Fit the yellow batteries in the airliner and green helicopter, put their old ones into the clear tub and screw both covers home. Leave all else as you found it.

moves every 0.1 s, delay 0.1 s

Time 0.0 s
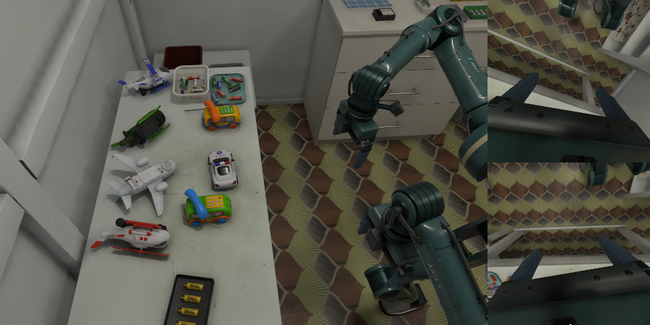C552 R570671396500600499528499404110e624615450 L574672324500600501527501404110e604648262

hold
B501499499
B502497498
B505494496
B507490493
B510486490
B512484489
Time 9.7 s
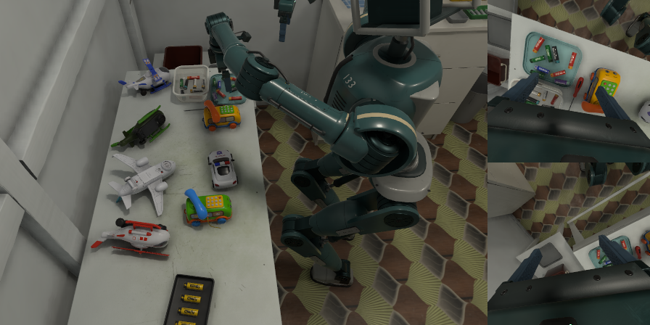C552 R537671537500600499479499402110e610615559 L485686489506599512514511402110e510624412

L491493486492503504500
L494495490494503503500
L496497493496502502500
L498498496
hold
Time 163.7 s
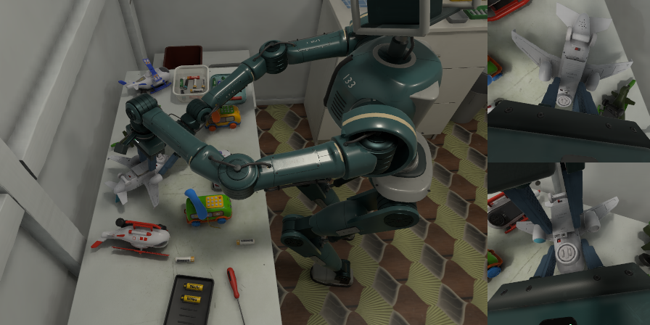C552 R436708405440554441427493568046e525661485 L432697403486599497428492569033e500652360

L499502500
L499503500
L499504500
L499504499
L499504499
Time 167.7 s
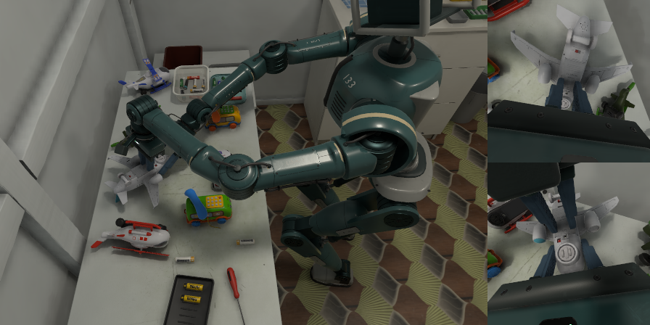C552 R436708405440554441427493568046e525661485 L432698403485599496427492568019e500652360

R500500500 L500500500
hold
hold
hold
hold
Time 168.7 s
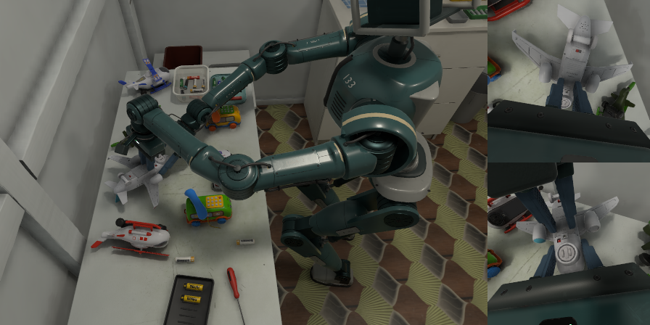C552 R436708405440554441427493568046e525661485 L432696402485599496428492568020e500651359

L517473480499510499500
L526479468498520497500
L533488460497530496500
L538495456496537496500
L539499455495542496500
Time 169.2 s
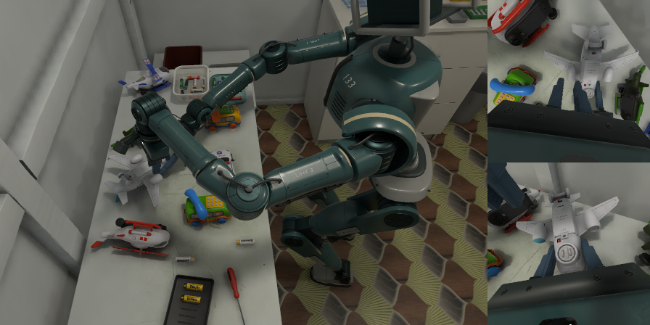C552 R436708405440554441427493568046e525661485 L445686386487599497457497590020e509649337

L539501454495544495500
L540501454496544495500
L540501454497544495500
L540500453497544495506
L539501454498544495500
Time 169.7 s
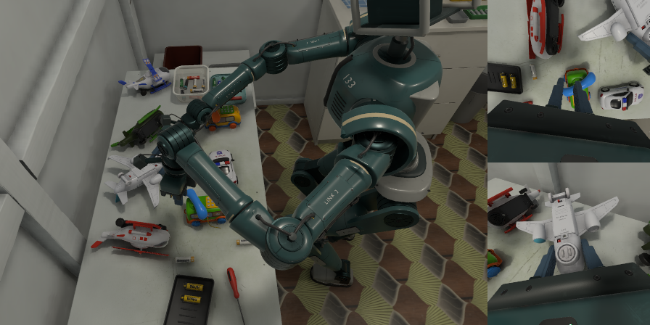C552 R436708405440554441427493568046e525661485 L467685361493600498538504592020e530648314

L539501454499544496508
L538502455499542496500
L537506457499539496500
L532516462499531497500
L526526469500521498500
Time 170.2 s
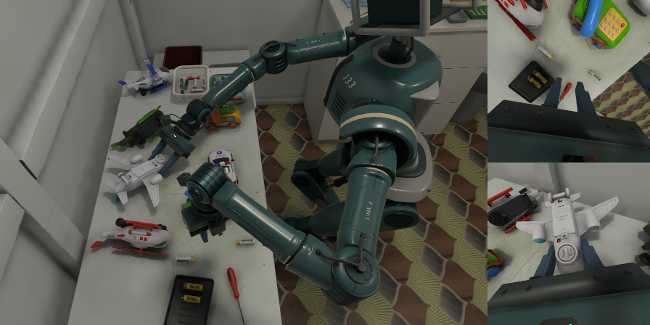C552 R436708405440554441427493568046e525661485 L489688337499600500592501538028e557644301

L517532479500511499500
L511534487
L505525494
L502514498500500500500
L500506500
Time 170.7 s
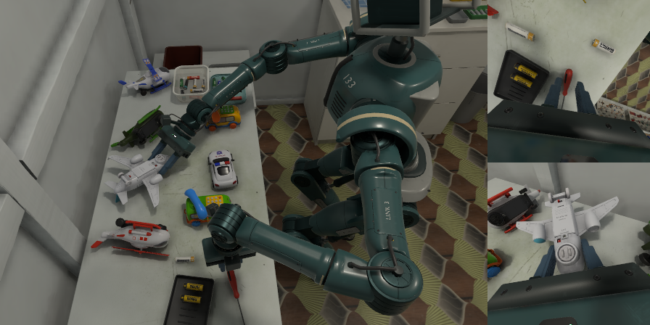C552 R436708405440554441427493568046e525661485 L496703329500600500597500524028e565642300

L500502500
hold
hold
L501506498500498500500
L501512495500497500500
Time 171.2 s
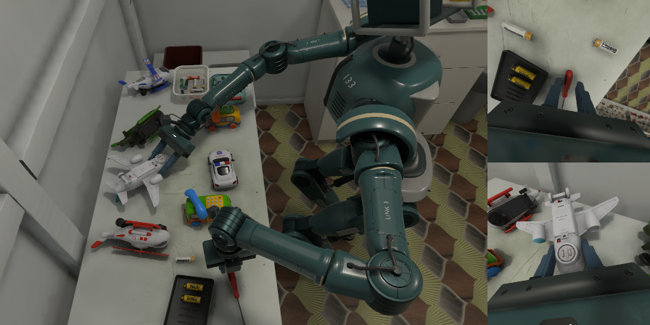C552 R436708405440554441427493568046e525661485 L496704329500600500597500525028e565642300

L501517495500497500500
L501520496500497500500
L501519497500498500500
L500513499
L500507500
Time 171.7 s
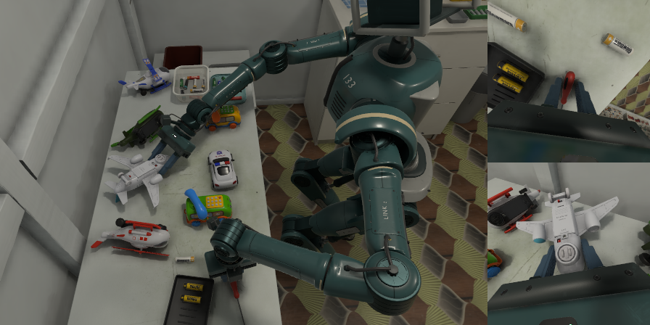C552 R436708405440554441427493568046e525661485 L496713327500600500596500529028e565642300

L500503500
L500501500
hold
L500500500500500500497
hold
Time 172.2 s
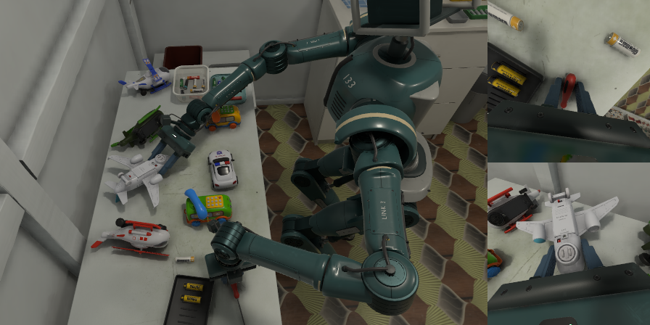C552 R436708405440554441427493568046e525661485 L496715327500600500596500529028e564642300

hold
L500500500500500500497
hold
L500500500500500500497
hold
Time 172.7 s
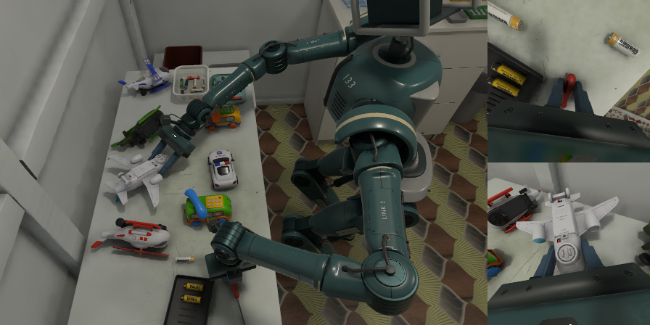C552 R436708405440554441427493568046e525661485 L496715327500600500596500529019e564642300

L500499500500500500497
hold
hold
L500500500
hold
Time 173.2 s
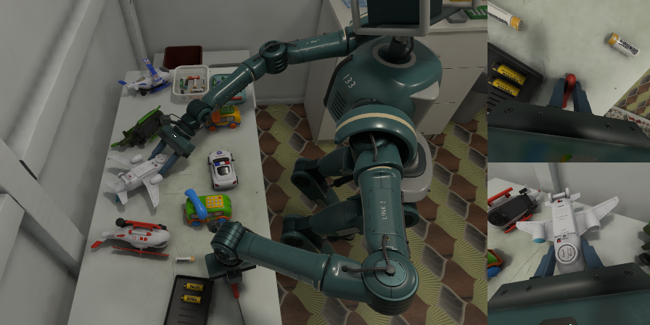C552 R436708405440554441427493568046e525661485 L496715327500600500596500529018e564642300

hold
L500494500
L500486501e504503498
L500474501
L500463500
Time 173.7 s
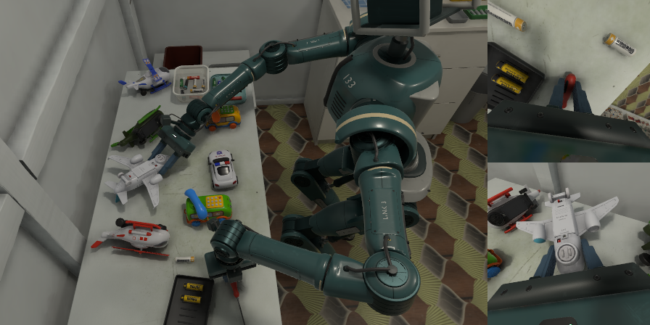C552 R436708405440554441427493568046e525661485 L496711327500600500596500529018e566643300

L501453499
L501447497501499500500
L502451487503497501500
L504459476506494502500
L505473469514490505500
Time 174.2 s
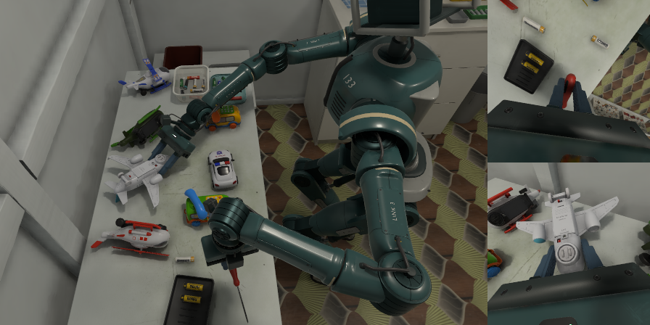C552 R436708405440554441427493568046e525661485 L497687324499600502595501531018e568642299

L505486467522488509500e535500499
L504495472529490513500e536506500
L503498481533494516500e530511501
L501499488535498518500
L500500492536499519500
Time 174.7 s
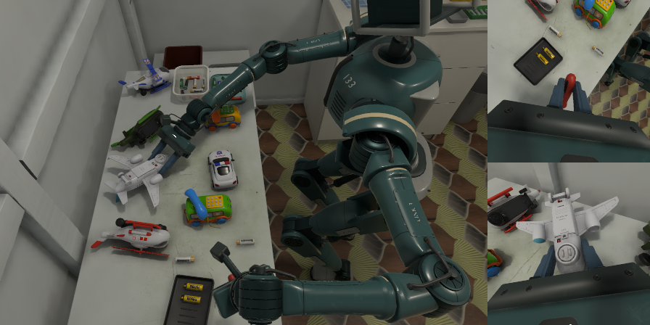C552 R436708405440554441427493568046e525661485 L499679309474583549588500547018e587645300

L499501497535500518500
L498502502535500519500
L498502504535500519500
L498503504534500517500e490527502
L499504502527500514500e489526503
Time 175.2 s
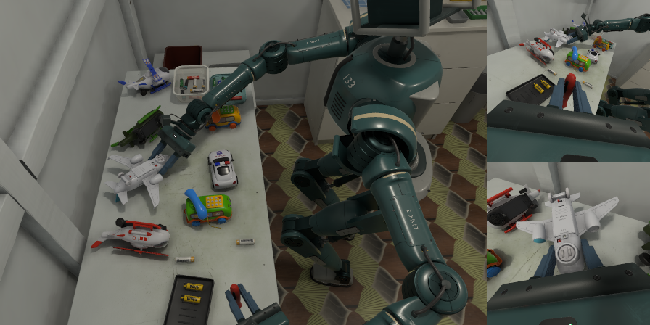C552 R436708405440554441427493568046e525661485 L499680308454520586588500547018e586658301

L501504498520500511500
L504505494511500505500
L505506492
L506506491
L506506490498500499500
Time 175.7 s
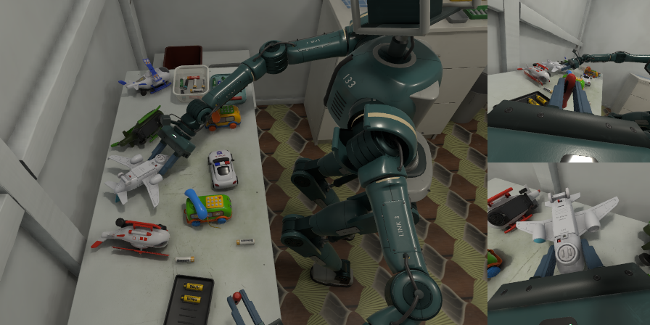C552 R436708405440554441427493568046e525661485 L500682306453492588588500547018e583664301

L505508490492500496500
L505509490486500492500
L505508491481500490500
L505506491477501488500
L504506491476500487500
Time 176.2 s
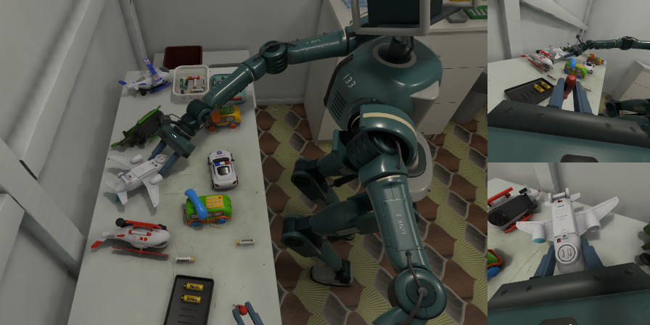C552 R436708405440554441427493568046e525661485 L503686300453518587588500547018e585656300

L504506491476500488500
L505507490476500488500
L505507491476500487500
L503505494476500487500e505487500
L501502497476500488500
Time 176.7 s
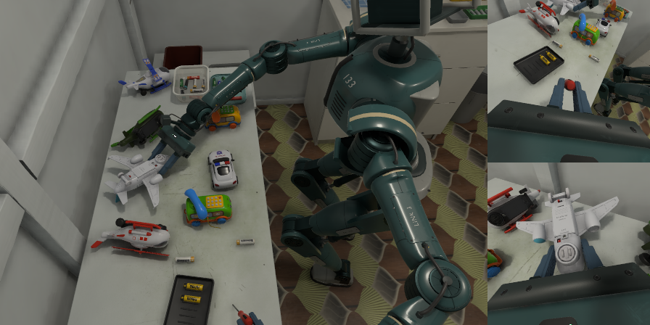C552 R436708405440554441427493568046e525661485 L505689296463561570588500547018e588648300

L498497504477500488500
L494492512477500487500
L490490518476500487500
L488490522476500487500
L488492523477500488500
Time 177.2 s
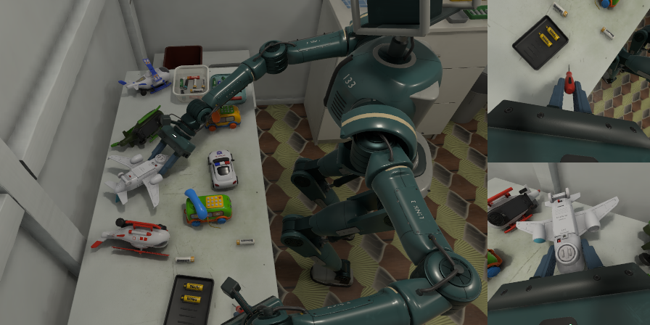C552 R436708405440554441427493568046e525661485 L503687300482592534588500547017e586640300

L489494522479500490500
L492496517485500492500
L495498511491500495500
L497499505495500498500
hold
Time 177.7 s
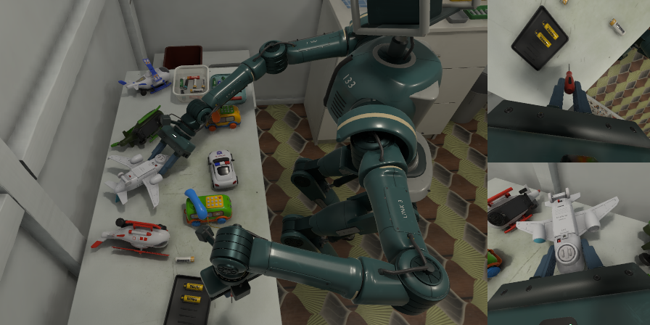C552 R436708405440554441427493568046e525661485 L498684310499600500588500547017e572639299

hold
hold
L500503501
L499506501
L499509501
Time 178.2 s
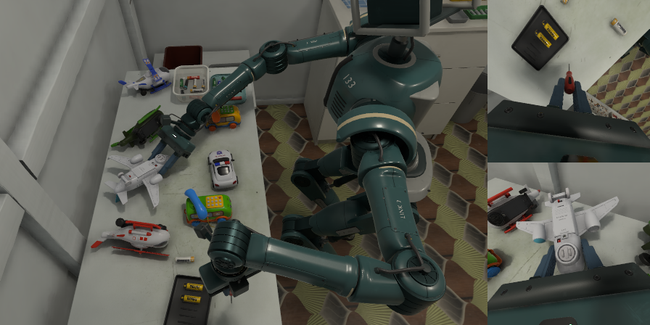C552 R436708405440554441427493568046e525661485 L498684310499600500588501547017e572639299

L499515502
L499517502500500499500
L499514501
L499511501
hold
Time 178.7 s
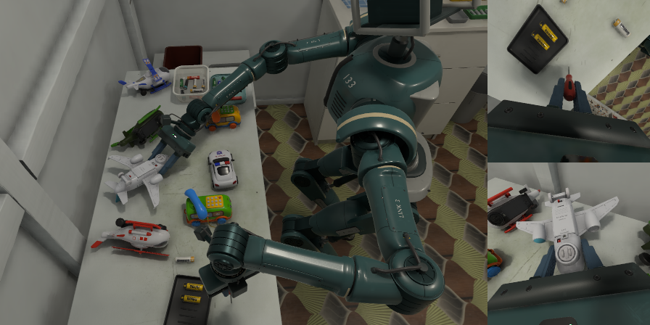C552 R436708405440554441427493568046e525661485 L497689311500600500588500547017e571639299

L500505500
hold
hold
L500503500500500500491
L500503500500500500491
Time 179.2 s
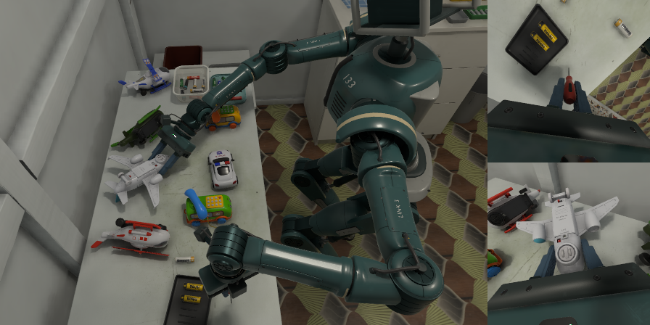C552 R436708405440554441427493568046e525661485 L497690311500600500588500547017e571639299

L500502499500500500491
hold
hold
hold
hold
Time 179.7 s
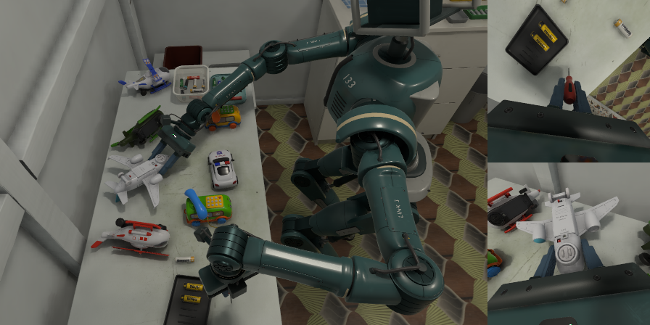C552 R436708405440554441427493568046e525661485 L497690311500600500588500547017e571639299

L500493500e498503500
L500481500e497504500
L499464501e494504500
L498453504500500502500
L491452513497498506500
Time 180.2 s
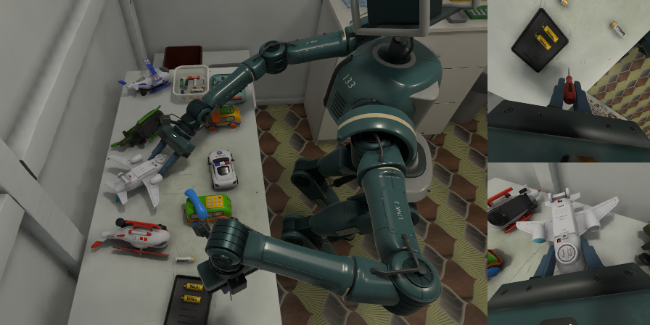C552 R436708405440554441427493568046e525661485 L496679312499600500588501547017e569641299

L484459523495494509500
L476474536496489512500
L470487546499483514500
L467495552502480513500
L467498554505478511500
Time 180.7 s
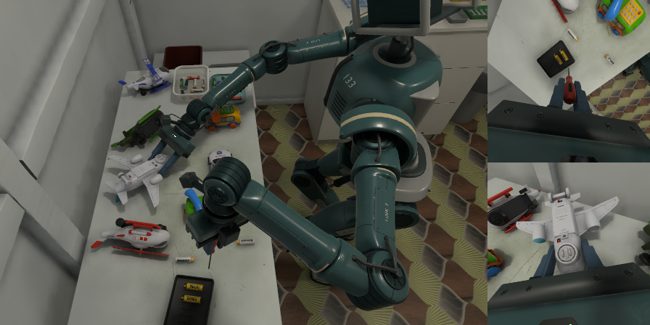C552 R436708405440554441427493568046e525661485 L486663327482598492577519561017e557643301

L468500555508477508500
L468500555509477507500
L468500555510477505500
L469500555510477503500e455501533
Re500501500 L470501555510477501500e460491535
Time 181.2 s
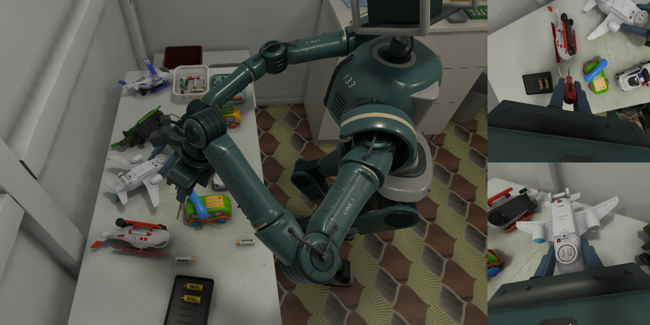C552 R436708405440554441427493568046e525661485 L466663360470595495536516592017e526647317

Re500502500 L470500555509477500500e464484538
L470500554508477498500e467481541
L471500553507477497500e467485549
L472503553505478495500e471485554
L473507550504480495500e476486555
